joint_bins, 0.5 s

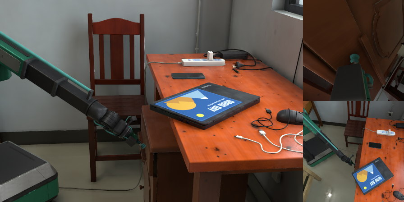R joints 76 66 148 151 44 -25 45, 316 -811 51, 46 -62 -64, -23 61 -76, 40. Torso joints 458. Camera -793 -1721 819, 73 58 -36, 63 -78 2

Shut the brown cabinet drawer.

126 129 133 133 125 128 132 255 128
